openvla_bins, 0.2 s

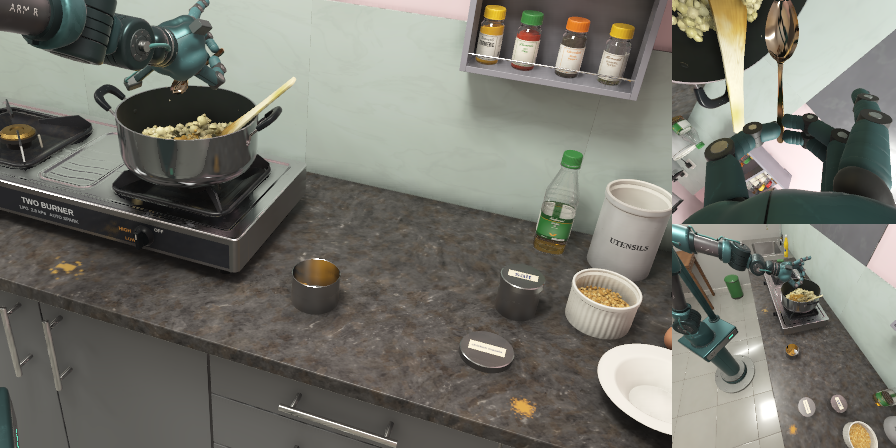R -212 -292 1181, 37 -14 92, -50 -86 7, 1, tips 0 -14 129, 35 82 143, 12 6 131, -12 6 130, -35 85 142. Camera 749, 6 -85 -53

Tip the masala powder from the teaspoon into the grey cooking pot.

131 140 107 106 126 139 0 128 128 128 128 128 128 128 128 128 128 128 128 128 128 128
